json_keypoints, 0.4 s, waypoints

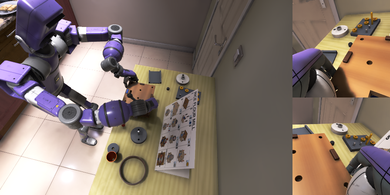R 648 -51 969, -24 20 -95, 70 71 -3, 29, tips 11 17 124, 13 78 125, 6 44 67, -10 41 60. L 520 77 971, 16 -22 -96, -69 -72 5, 30, tips 10 -16 124, 14 -77 125, 7 -45 65, -10 -42 57. Base. Camera 740 -519 1786, -11 54 -83, 97 22 1
{"right": {"points": [677.7, -74.2, 1082.7, 631.2, -67.9, 969.6, 665.6, -33.3, 967.9], "thumb": [11.0, 17.1, 124.1], "index": [13.4, 78.2, 125.4], "middle": [6.4, 43.7, 67.0], "ring": [-9.8, 41.4, 59.9]}, "left": {"points": [500.6, 103.5, 1086.2, 503.1, 59.2, 972.0, 537.5, 95.0, 969.6], "thumb": [10.1, -16.3, 124.0], "index": [13.5, -77.3, 125.4], "middle": [6.6, -44.6, 64.7], "ring": [-9.8, -42.1, 57.4]}, "base": [0.0, 0.0, 0.000]}

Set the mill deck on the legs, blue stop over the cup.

{"right": {"points": [674.4, -70.1, 1074.5, 632.7, -58.5, 961.4, 656.3, -34.4, 960.2], "thumb": [17.0, 22.0, 124.1], "index": [14.5, 73.0, 125.0], "middle": [6.4, 44.1, 67.2], "ring": [-9.9, 41.3, 59.7]}, "left": {"points": [502.6, 100.9, 1079.4, 510.9, 61.5, 965.0, 534.9, 86.5, 963.4], "thumb": [18.2, -22.9, 123.9], "index": [14.8, -72.4, 125.2], "middle": [6.6, -44.0, 66.8], "ring": [-9.8, -42.1, 58.8]}, "base": [0.2, 0.1, 0.000]}
